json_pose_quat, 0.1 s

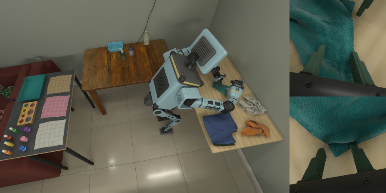R 599 -111 824, 1 6 -100, 100 -1 1, 47. L 555 3 829, 27 -58 -77, -91 -41 -1, 47. Base. Camera -370 -883 2207, 5 55 -83, 99 -15 -4
{"right": {"position": [0.599, -0.111, 0.824], "rotation": [0.016, -0.711, -0.703, -0.025], "gripper": 0.047}, "left": {"position": [0.555, 0.003, 0.829], "rotation": [0.181, 0.789, -0.511, 0.289], "gripper": 0.047}, "base": [0.000, 0.000, 0.000]}

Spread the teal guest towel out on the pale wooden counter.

{"right": {"position": [0.598, -0.109, 0.819], "rotation": [0.010, -0.711, -0.703, -0.018]}, "left": {"position": [0.557, 0.001, 0.823]}}
